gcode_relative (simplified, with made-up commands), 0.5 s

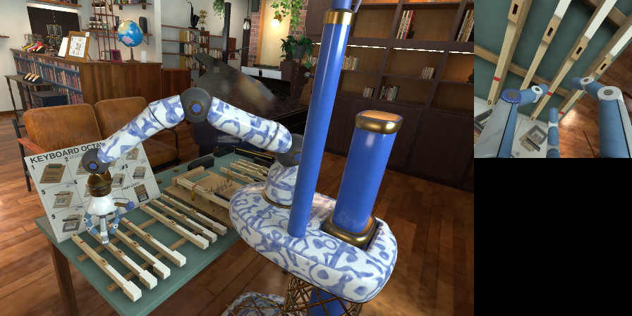R 448 441 68, 0 0 -100, -1 100 0, 48, tips 0 -18 146, 34 20 146, -34 20 146. Base. Camera -282 758 650, 55 -74 -38, -78 -62 8

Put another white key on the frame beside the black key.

G91 G1 X-0.9 Y-0.1 Z-22.4
